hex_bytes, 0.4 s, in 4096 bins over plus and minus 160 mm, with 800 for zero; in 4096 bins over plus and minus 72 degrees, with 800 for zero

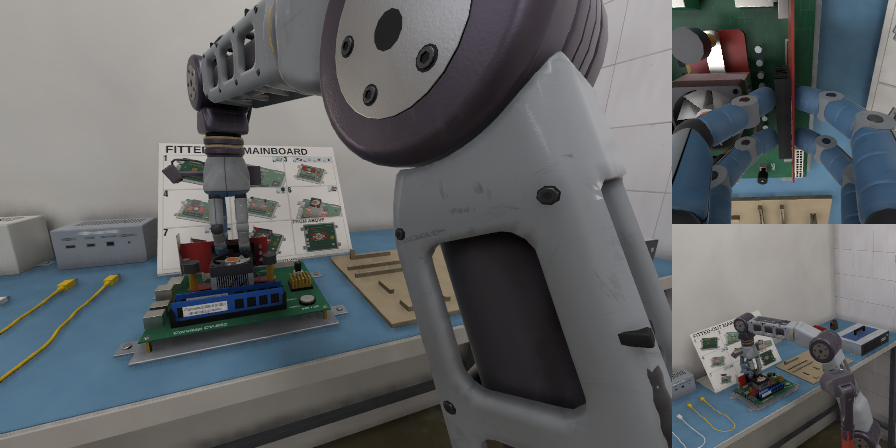R -179 134 441, 0 100 1, -32 -1 95, 11, tips 19 -12 146, 18 14 146, -18 15 146, -18 -12 146. Base. Head -19 12. Camera 214, 0 22 98, 100 0 0

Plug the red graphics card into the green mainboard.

7FF8036D2800800800CF480079480480085F806800860806800789807800800800800800
